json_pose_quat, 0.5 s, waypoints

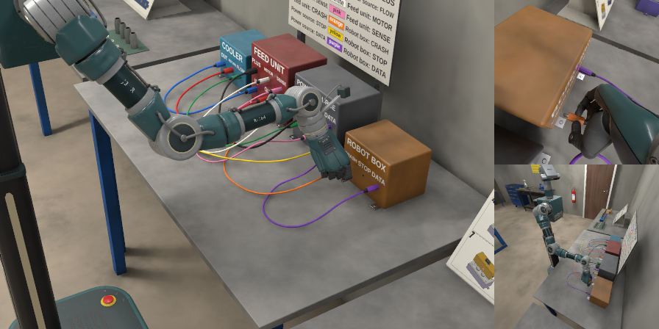R 642 -332 38, 34 26 -90, 3 -96 -27, 2, tips 16 35 106, 18 57 108, 6 46 62, -10 44 56, -22 42 51. Base. Camera -196 -1412 989, 39 73 -57, 88 -48 0
{"arm": {"position": [0.642, -0.332, 0.038], "rotation": [0.137, -0.975, 0.009, -0.176], "gripper": 0.002, "thumb": [0.016, 0.035, 0.106], "index": [0.018, 0.057, 0.108], "middle": [0.006, 0.046, 0.062], "ring": [-0.010, 0.044, 0.056], "little": [-0.022, 0.042, 0.051]}, "base": [0.000, 0.000, 0.000]}

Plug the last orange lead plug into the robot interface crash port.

{"arm": {"position": [0.650, -0.333, 0.040], "rotation": [0.127, -0.976, 0.048, -0.168], "gripper": 0.000, "thumb": [0.019, 0.047, 0.100], "index": [0.021, 0.044, 0.100], "middle": [0.006, 0.045, 0.062], "ring": [-0.010, 0.044, 0.055]}}
